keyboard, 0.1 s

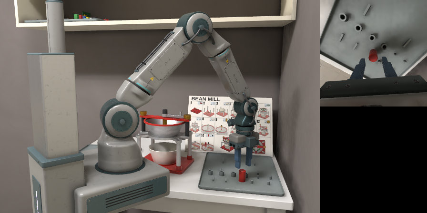R 315 420 1122, 0 100 0, 89 0 46, 42. Base. Camera 495, 0 17 98, 100 0 0

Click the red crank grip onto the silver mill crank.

> f5
